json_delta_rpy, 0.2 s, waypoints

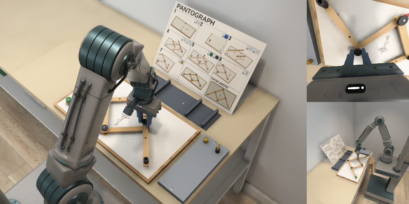R 448 77 876, 0 0 -100, -23 97 0, 23. Camera -96 -452 1853, 49 44 -76, 65 -76 -2

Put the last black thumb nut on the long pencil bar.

{"arm": {"position": {"x": -0.7, "y": -0.6, "z": -2.1}, "rotation": {"roll": 0.0, "pitch": 0.0, "yaw": -0.2}, "grip": 0.12}}
